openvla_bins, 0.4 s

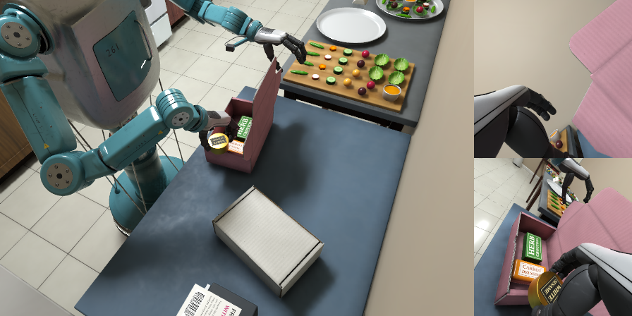R -52 -47 903, 5 62 78, 81 -48 33, 51, tips 16 13 124, 21 78 125, 4 79 125. L 164 -290 996, 57 74 36, -65 14 75, 70, tips 15 -4 125, 21 -90 126, 4 -89 126. Base. Camera 790, -5 -62 -78

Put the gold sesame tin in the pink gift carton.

156 112 168 126 122 121 96 128 128 128 128 128 128 128 128 128 128 128 128 128 128 128 187 128 128 128 128 128 128 128 128 128 128 128 128
